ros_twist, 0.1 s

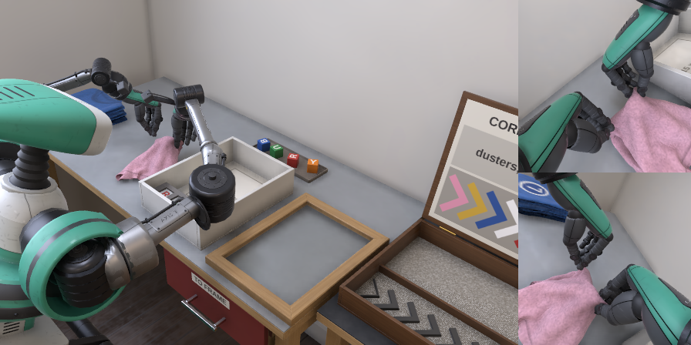R 595 169 85, -12 10 -99, 64 77 0, 2, tips 16 36 125, 22 54 127, 3 53 127, -12 47 122, -28 49 109. L 570 256 87, -3 -16 -99, -98 19 0, 0, tips 13 -46 121, 23 -49 125, 3 -50 125, -12 -51 121, -28 -52 109. Base. Camera -164 -936 873, 58 59 -56, 72 -69 2

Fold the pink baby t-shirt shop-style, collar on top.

right_twist: {linear: {x: 0.014, y: -0.005, z: -0.014}, angular: {x: 0.00, y: 0.00, z: 0.00}}
right_gripper: {position: 0.000}
right_thumb: {thumb_x: 0.000, thumb_y: 0.000, thumb_z: 0.000}
right_index: {index_x: 0.000, index_y: 0.000, index_z: 0.000}
right_middle: {middle_x: 0.000, middle_y: 0.000, middle_z: 0.000}
right_ring: {ring_x: 0.000, ring_y: 0.000, ring_z: 0.000}
right_little: {little_x: 0.000, little_y: 0.000, little_z: 0.000}
left_twist: {linear: {x: -0.056, y: 0.004, z: 0.009}, angular: {x: 0.12, y: 0.00, z: 0.00}}
left_gripper: {position: 0.009}
left_thumb: {thumb_x: 0.001, thumb_y: 0.086, thumb_z: 0.008}
left_index: {index_x: -0.006, index_y: -0.087, index_z: 0.009}
left_middle: {middle_x: -0.003, middle_y: -0.072, middle_z: 0.007}
left_ring: {ring_x: 0.000, ring_y: -0.060, ring_z: 0.000}
left_little: {little_x: 0.000, little_y: -0.060, little_z: 0.000}
cmd_vel: {linear: {x: 0.000, y: 0.000}, angular: {z: 0.00}}
